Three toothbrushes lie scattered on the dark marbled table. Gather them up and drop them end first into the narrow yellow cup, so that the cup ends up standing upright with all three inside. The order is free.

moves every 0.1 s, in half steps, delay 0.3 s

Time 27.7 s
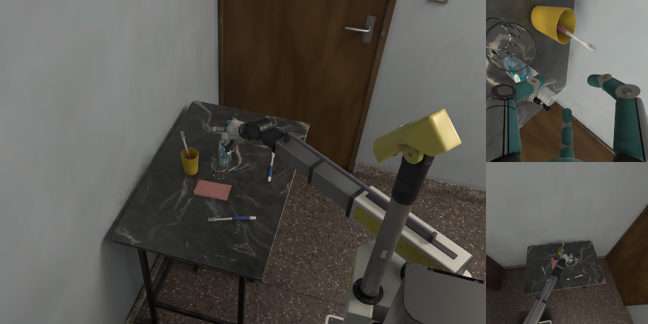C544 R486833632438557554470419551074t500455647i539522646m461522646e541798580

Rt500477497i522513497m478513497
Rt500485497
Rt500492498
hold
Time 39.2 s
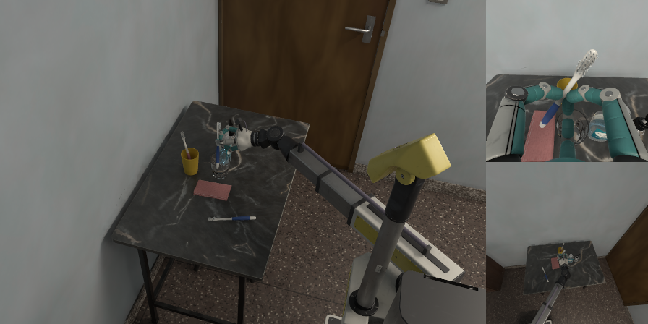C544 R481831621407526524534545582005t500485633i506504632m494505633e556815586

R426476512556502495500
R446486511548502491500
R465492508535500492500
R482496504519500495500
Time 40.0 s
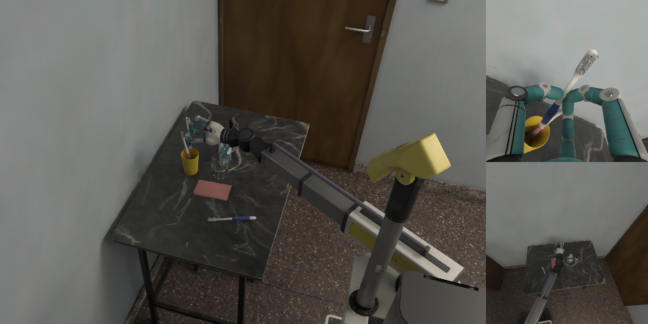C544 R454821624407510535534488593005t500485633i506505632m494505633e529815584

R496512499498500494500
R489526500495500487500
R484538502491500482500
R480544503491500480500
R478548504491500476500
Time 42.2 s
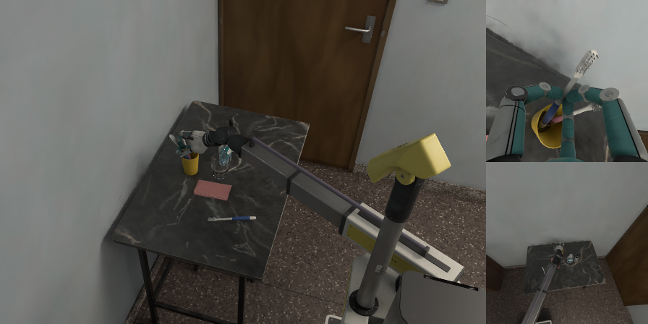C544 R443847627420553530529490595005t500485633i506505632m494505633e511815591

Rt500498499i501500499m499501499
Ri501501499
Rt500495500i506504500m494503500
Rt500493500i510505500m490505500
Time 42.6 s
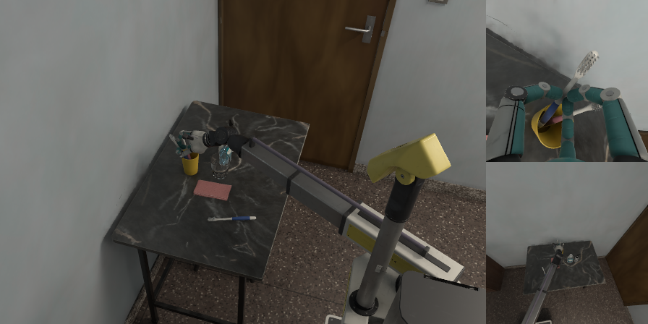C544 R443847627420553530529490595007t500484633i507505633m493505633e511815591

Rt500493500i510505501m489505500
Rt500496500
Rt500499500i504502500
Rt500502500i502501500
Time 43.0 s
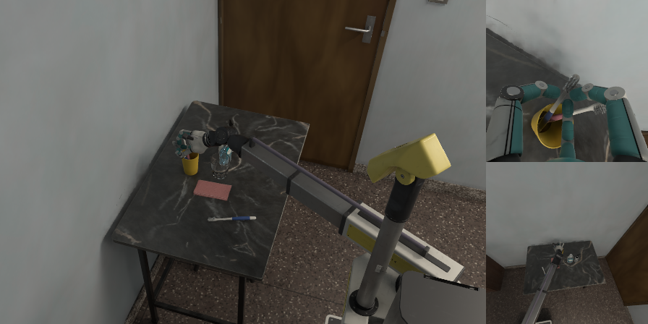C544 R443847627420553530529490595018t500479633i512508632m488508633e511815591

hold
hold
hold
hold
R516494490507500502500
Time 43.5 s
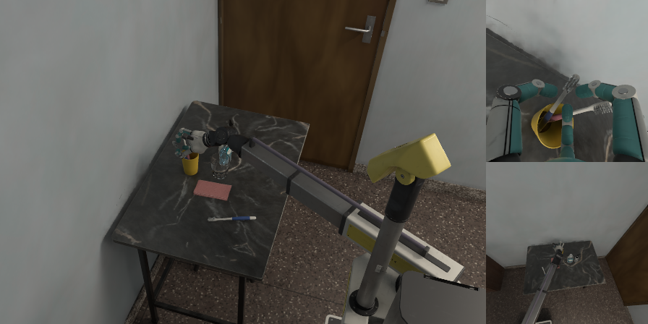C544 R443847627420553530529490595030t500477633i520511633m481512633e511815591

R532488478515500501500
R550486456523500498500
R559492440525498493500
R565502426519494489500
R566514419514492484500
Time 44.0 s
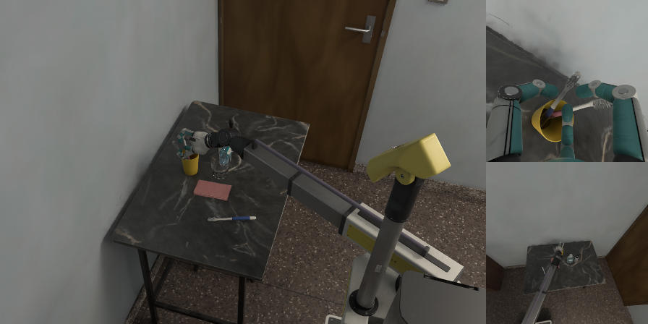C544 R447846625420551533529485595030t500477632i520511633m481512633e514815587

R563526416507492478500
R560534414500492477500
R557540418495494474500
R556544420492494471500
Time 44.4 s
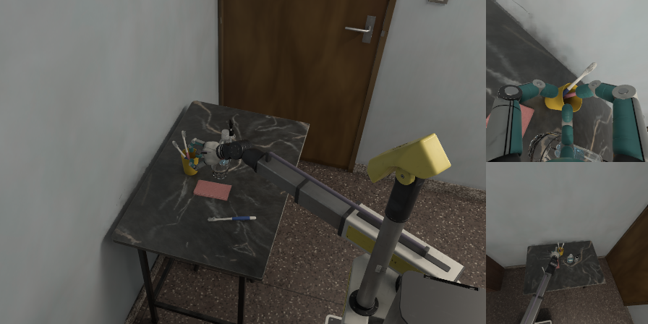C544 R460846610423552537524469592030t500477632i520511633m480512633e527815570

R554548421488494468500
R554552419488496466500
R552556421486496462500
R550556427482498457500
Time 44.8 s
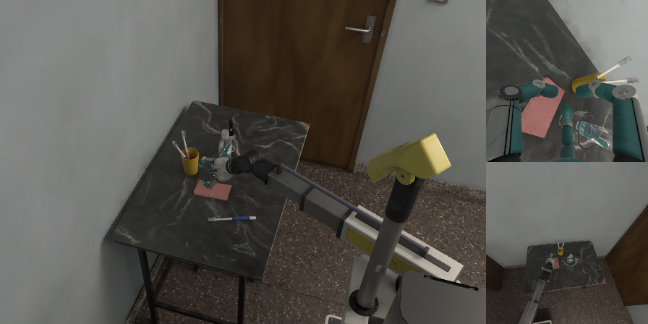C544 R473855592432565532513467594030t500477632i520512633m480512633e534814556

R546554434480498452500
R541548443481500447500
R531540457480500445500
R521528471480500445500
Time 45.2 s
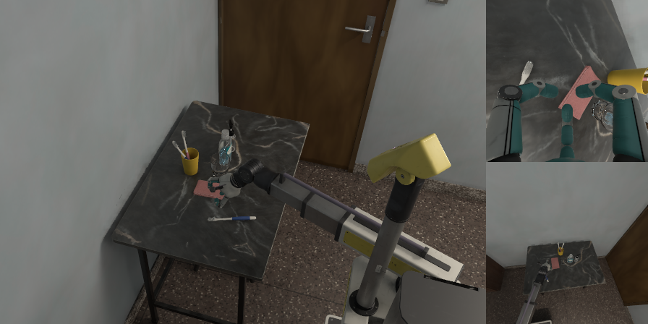C544 R484866575451584523503475597030t500477632i520512633m480512633e535815545

R511516483482500449500
R504504492484502455500
R497498499488502466500
R496496499492500477500
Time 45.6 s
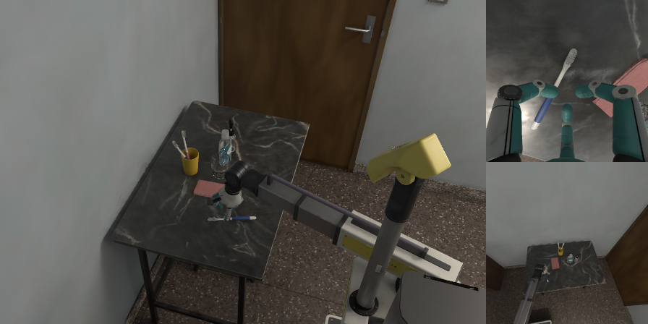C544 R493875565486599510495489599030t500477632i520512633m480512633e522815544

R498496501495500487500
hold
hold
hold
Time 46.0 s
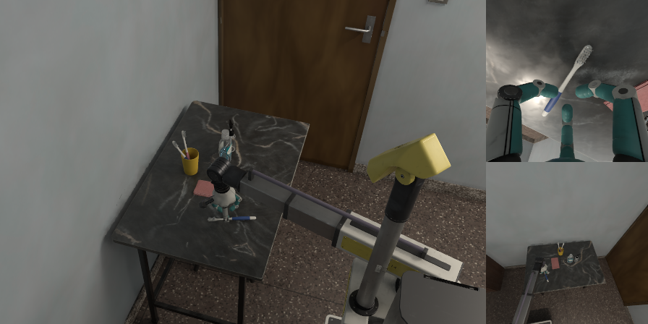C544 R494876563512599502495499600030t500477632i520512633m480512633e508815549

hold
R500500500
R500510500e502510499
R500526500e502526499
R500538500e502538499
R500538500e502538499
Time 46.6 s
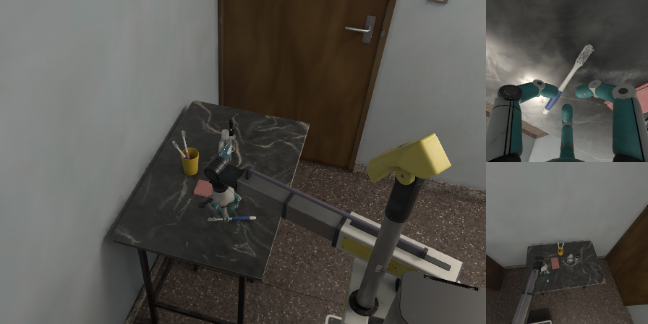C544 R494876564514599501495500600030t500477632i520512633m480512633e507815549

R500528500e502528499
hold
hold
hold
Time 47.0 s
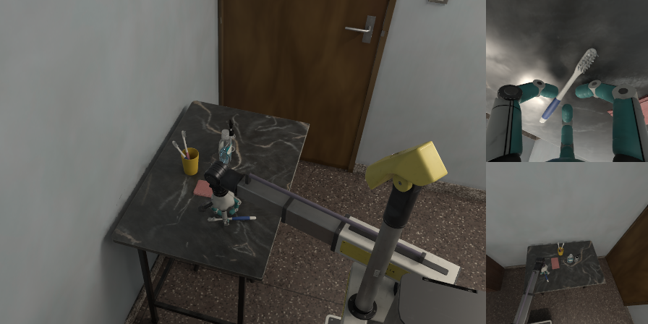C544 R494882564514599501495500600030t500477632i520512633m480512633e507821549

R502500499
Ri501500502
hold
R500502500i502500502
R500504500
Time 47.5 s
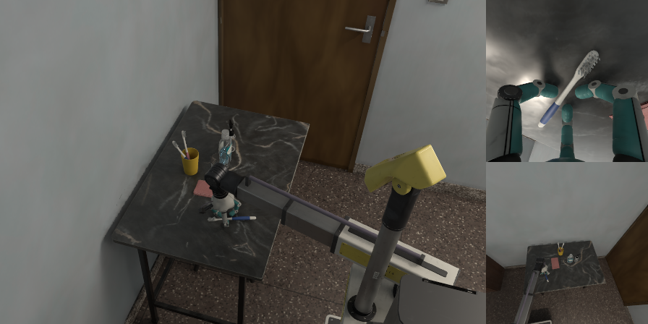C544 R494884564514599501495500600030t500477632i519511632m480512633e507823549

hold
R502502499
Ri503501504
Ri504501505
hold
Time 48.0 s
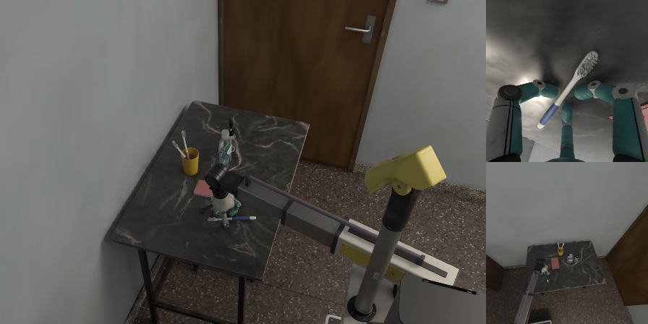C544 R493884564513599501495500600029t500477632i518511630m480512633e507823549

Rt500502500i502501504m501499500
Rt500505500i498499503m504497500
Ri498499502
Rt500504500i498499502m504497500
Rt500503501i498499503m504497500
R502500499t500503501i499499503m504498500
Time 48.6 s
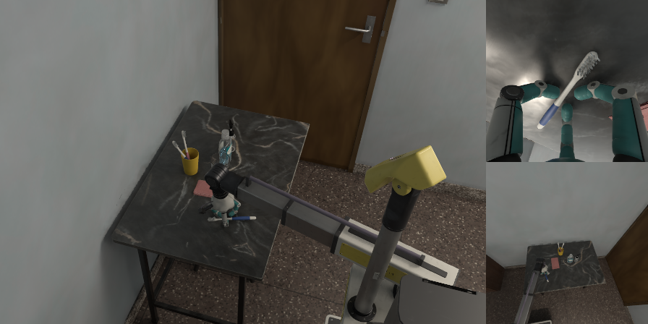C544 R493884564513599501495500600024t500481632i517510630m483510633e507823549

Rt500503501i498498503m505498500
Rt500499500i498498502m505498500
Ri498498502m505497500
Ri498498501m505496499
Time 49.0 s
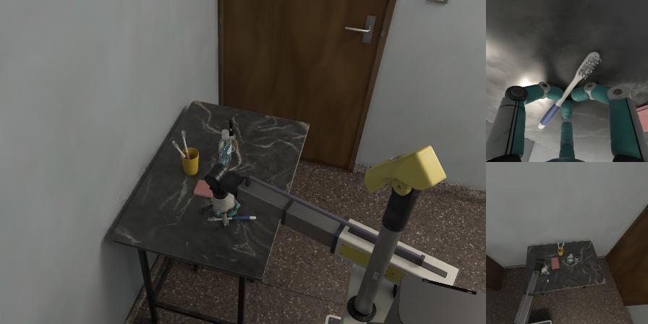C544 R493884564514599501495500600015t500485632i513508631m487508633e507823549

Ri498498502m505496500
Ri497499502m504496500
Ri497499502m504497500
Ri497498501
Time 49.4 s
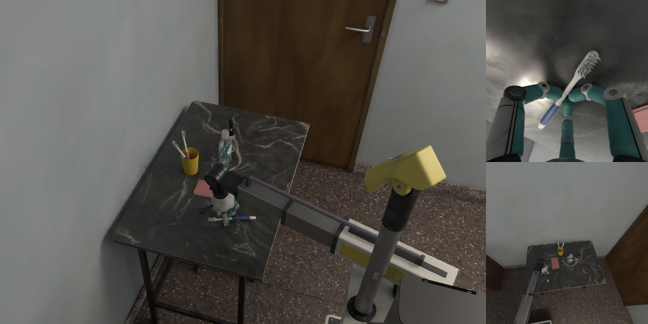C544 R494884564514599501495500600009t500483632i509505631m492506633e507823549

Ri496498501
Rt500502499i499500499m503498498
Rt500504498i497498497m505496495
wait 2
Rt500504499m505496497
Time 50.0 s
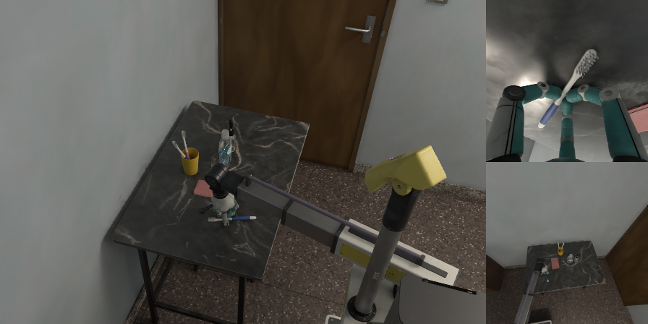C544 R494884564514599501495500600006t500482632i506503632m494504633e507823550

hold
hold
R500496500
R500482500e502482499
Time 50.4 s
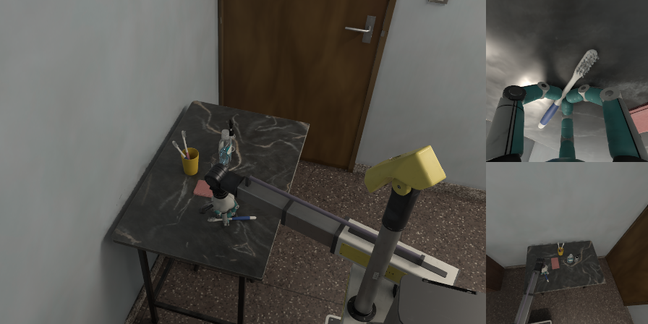C544 R494884564514599501495500600005t500483632i507504631m494504633e507823550

R500466500e502466499
R500456500t500505497i495497497m506496495e502458499
R500460500t500506497i494497496m507495495e502462499
R500474500e502476499
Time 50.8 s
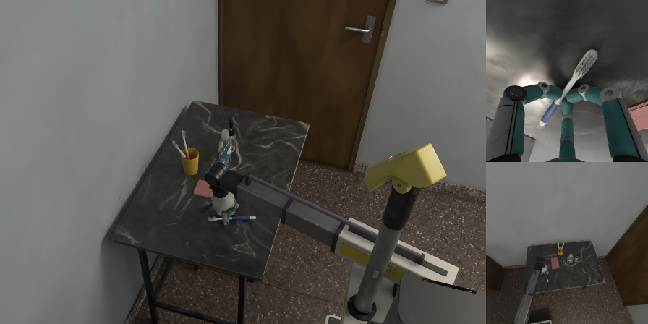C544 R494882564514599501495500600005t500483633i507504632m495504633e507822550

hold
hold
Rm507495494
hold
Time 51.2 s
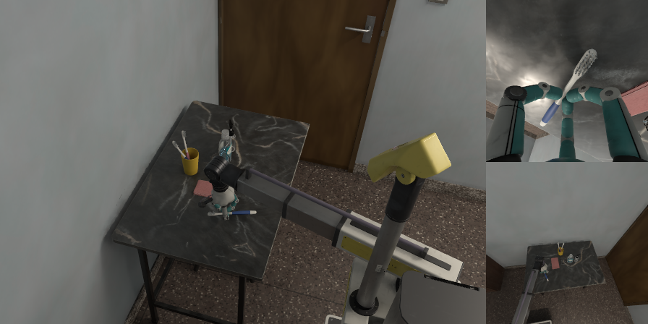C544 R494875564514599501495500600005t500484633i507504632m495504633e507814549

hold
R500500500491502503500
R501500502479506506500
R498496507469506507500
R495490510462506512500
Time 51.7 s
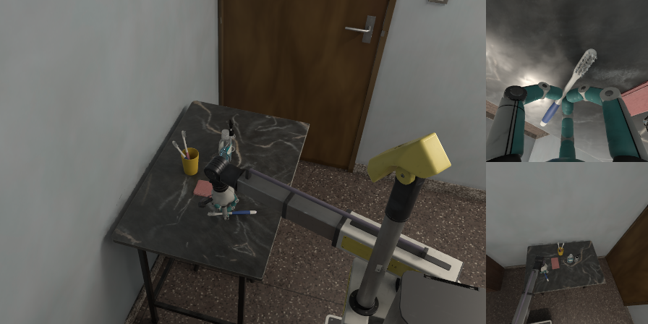C544 R493875563514599500495501600005t500484633i507504632m495504633e507814550

R492484518456506520500
R488474526455504527500
R481466535457500535500
R476458540462498541500
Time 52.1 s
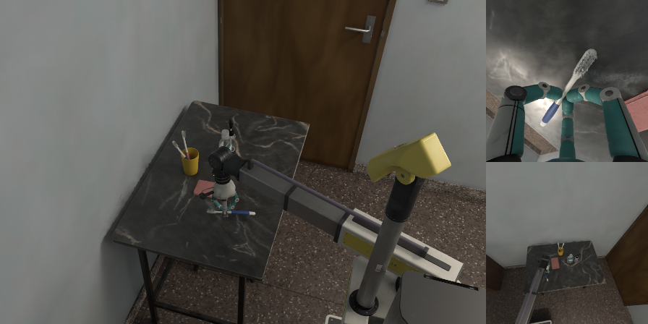C544 R493874564506597476498524597005t500484633i507504632m495504633e509814561

R473452548468496548500
R468448554476496551500t500506496i493496495
R464444558482498556500t500507496i492496494m508494493
R462440560487500558500i491495494m509493492
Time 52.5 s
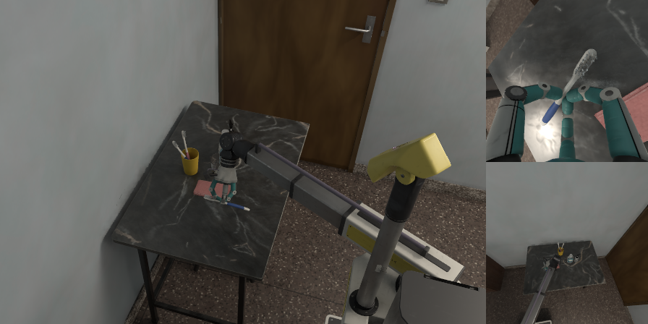C544 R488866571482584448488550586005t500484633i507504632m495504633e516814583

R463438562493502558500
R464436564497504556500
R463432562501504557500t500507495
R464430564503506556500
